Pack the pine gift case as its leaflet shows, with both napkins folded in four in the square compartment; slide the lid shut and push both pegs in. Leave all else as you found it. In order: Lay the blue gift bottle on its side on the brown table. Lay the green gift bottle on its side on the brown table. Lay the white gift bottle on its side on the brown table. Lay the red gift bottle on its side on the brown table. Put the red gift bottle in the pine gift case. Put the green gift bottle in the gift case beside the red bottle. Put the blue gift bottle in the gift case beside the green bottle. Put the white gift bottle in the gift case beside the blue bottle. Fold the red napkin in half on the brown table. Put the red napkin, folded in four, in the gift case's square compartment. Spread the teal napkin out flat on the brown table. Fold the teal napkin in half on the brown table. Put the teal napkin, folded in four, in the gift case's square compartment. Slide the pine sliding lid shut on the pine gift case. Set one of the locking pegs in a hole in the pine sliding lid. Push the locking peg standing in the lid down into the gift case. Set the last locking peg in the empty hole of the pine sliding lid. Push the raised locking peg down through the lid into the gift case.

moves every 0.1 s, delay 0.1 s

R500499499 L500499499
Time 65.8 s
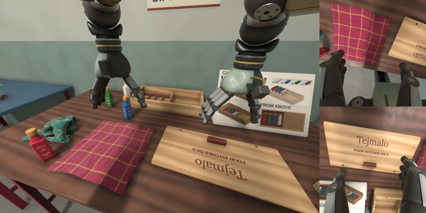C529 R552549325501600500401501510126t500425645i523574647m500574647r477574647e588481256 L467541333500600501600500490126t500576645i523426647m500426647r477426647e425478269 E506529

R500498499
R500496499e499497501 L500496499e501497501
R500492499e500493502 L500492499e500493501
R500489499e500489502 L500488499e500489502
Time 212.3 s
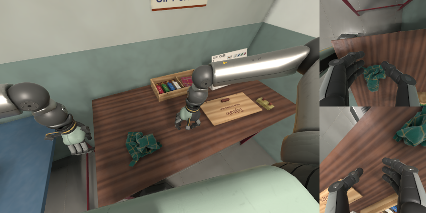C550 R535635333500600500402500522045t500468645i523531646m500530646r477531646e603534322 L415630305501600500479500598040t500530645i523472647m500472647r477472646e365534259 E488550

hold
hold
hold
hold
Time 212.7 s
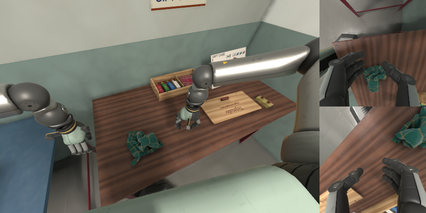C550 R535635333500600500402500522045t500468645i523531646m500530646r477531646e602534321 L415630304500600500479500598040t500530645i523472647m500472647r477472646e364534258 E488550

hold
hold
hold
hold
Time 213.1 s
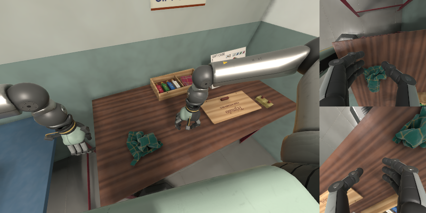C550 R535635333500600500402500522045t500468645i523531646m500530646r477531646e602534322 L415630304500600500479500598040t500530645i523472647m500472647r477472646e364534258 E488550

hold
R499500498 L502500500
R491503494500501500500t500501500 L506504503500504500500t500501500i500499500m500499500r500499500
R480507489500503500500t500504499i500498500m500498500r500498500 L511508509500508500500
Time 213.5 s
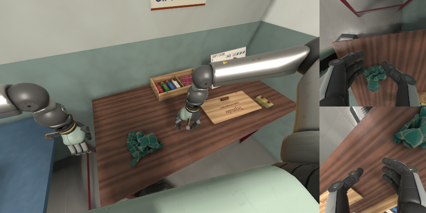C550 R534635333500600500402500522045t500468645i523531646m500530646r477531646e602534322 L415630304500600500479500598040t500530645i523472647m500472647r477472646e364534258 E488550

R469511483500505500500t500501500i500499500m500499500r500499500 L518513515500512500500
R461514480500506500500t500502500 L523517520500515500500
R459515479500506500500t500504500i500498500m500497500r500498500e453509520 L524519520500517500500
R459516478500506501500t500500501i500499500m500499500r500499500e452510517 L525519520500517500500
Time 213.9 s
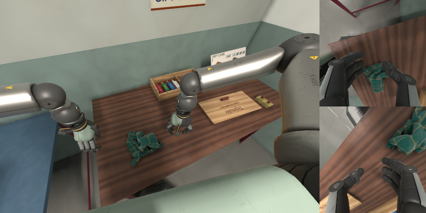C550 R522640326500600500404500528042t500469645i523530646m500529646r477530646e589537329 L422636311500600499495501600041t500531645i523471647m500471647r477471646e369536269 E488550

R459515477500506501500t500499500 L525518519500517500500
R458515477500506501500m500501500 L526517520501517500500
R458516477500506500500t500499500 L525518520501516500500
R458516478500506500500 L524519520500516500500e528508527
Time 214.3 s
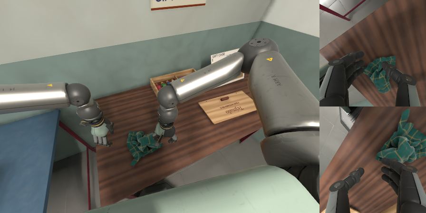C550 R503647317500600500407499536041t500470645i523529646m500528646r477529646e568542335 L433644320500600499521501598042t500531645i523471647m500471647r477471646e379539283 E488550

R458515478500506501500 L524519520500517500500
R458515478501506501500e452515498 L525518520500517500500
R459515478501506501500e451516494 L526518520500516499500
R459516478500506501500e455518491 L524518519500516500500
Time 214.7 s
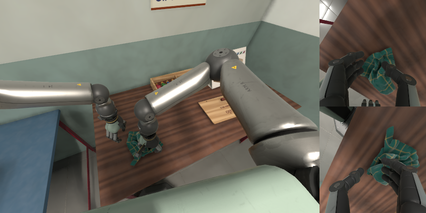C550 R485654307499600501411499545042t500470645i523529646m500529646r477529646e545549335 L443652329499600498545502590042t500531645i523471647m500471647r477471646e392543294 E488550

R460516479500506501500e456518488 L522518518501515500500
R463517481500506501500 L520518516501513500500
R476517487500504500500 L512517509500508500500
R490515494 L506513503
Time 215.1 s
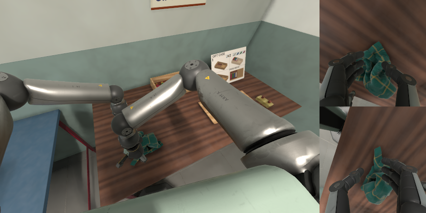C550 R467661298499600501415499553042t500470645i523529646m500529646r477529646e526557330 L452660338499600498563502577042t500531645i523471647m500471647r477471646e404548301 E488550

R498508498 L502506499
R500502498500500501500 L501501498501500500500
hold
hold
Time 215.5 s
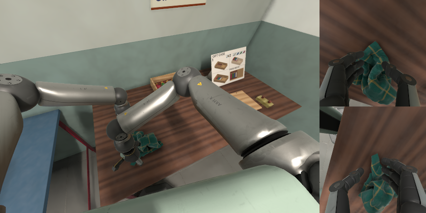C550 R464665296499600501416499554042t500470645i523529646m500529646r477529646e523560328 L454664338499600499565502576042t500531645i523471647m500471647r477471646e406550302 E488550

hold
R501499500
hold
R502499500
hold
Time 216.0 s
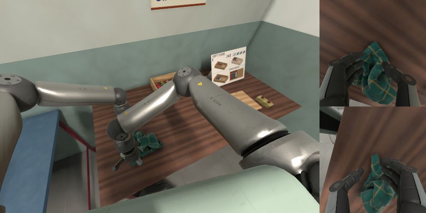C550 R464665296499600501416499554042t500470645i523529646m500529646r477529646e523560328 L453664338499600499565502576042t500531645i523471647m500471647r477471646e406550302 E488550

R501499500
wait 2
R496512502t500501500 L498511503500492500500t500499500i500501500m500501500r500501500
R492523504t500505499i500498500m500498500r500498500 L495523506500484500500
R494523503t500501500i500500501m500499500r500500501 L496524504500488500500
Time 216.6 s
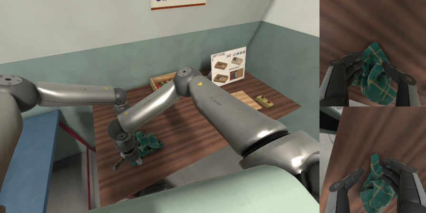C550 R464667297499600501416498554041t500470645i523529646m500529646r477529646e523561328 L453666339499600499562501579041t500531645i523471647m500471647r477471646e406552303 E488550

R498516501i500499500r500499500 L499516501500496500500
R501513499 L501513498
R502512498e497506497 L501512498
R501510499 L501509499
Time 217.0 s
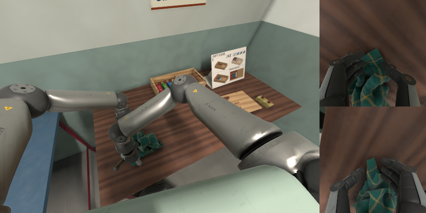C550 R462675298499600501416499554039t500471645i523528647m500528646r477528646e521567326 L452675340499600498553502585040t500530645i523472647m500472647r477472646e407558302 E488550

R501508499 L500507499
R501505499 L501505499
R501502500 L500504499
Rt500499500
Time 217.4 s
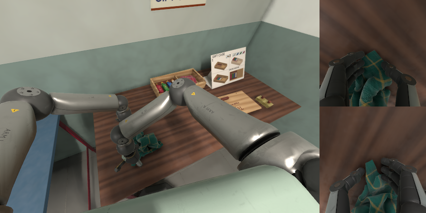C550 R462679298499600501416499554039t500471645i523528646m500528646r477528646e520569326 L452678341499600499553501585040t500529645i523472647m500472647r477472646e408561303 E488550

hold
hold
R500502499t500503500i500497500m500497500r500497500 L501503498t500497500i500504500m500503500r500503500
Rt500504500i500495500m500495500r500496500 Lt500496500i500505500m500505500r500505500
Li500505500
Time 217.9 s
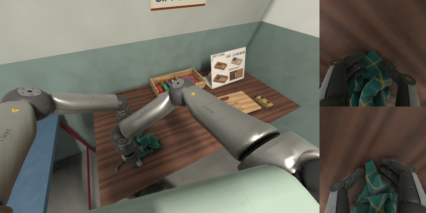C550 R462679298499600501416499554038t500471644i523527646m500526646r477527646e520569326 L452678341499600499553501585038t500529645i523474647m500473646r477473646e408561303 E488550

Ri500496500m500495500r500496500 L500502498t500496500i500505500m500504500r500505500
R501502500t500504500i500496500m500495500 Lt500496500i500505500m500504500r500505500
Ri500496500m500495500r500497500 Lt500496500i500505500m500504500r500505500
Ri500496500m500495500r500497500 Lt500496500i500505500m500504500r500505500
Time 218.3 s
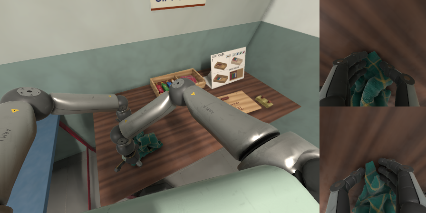C550 R462679298499600501416499554030t500472644i523521646m500521646r477523646e520569326 L452678341500600499553501585030t500525644i523480647m500477646r477479646e408561303 E488550

Rt500504500i500496500m500495500r500497501 Li500505500m500504500r500505500
Ri500496500m500495500r500497501 Lt500496500i500505500m500504500r500505500
Rt500504500i500496500m500495500r500496500 Li500505500m500504501r500505500
R500502500t500504500i500496500m500495500r500496500 Lt500497501i500505500m500504501r500505500
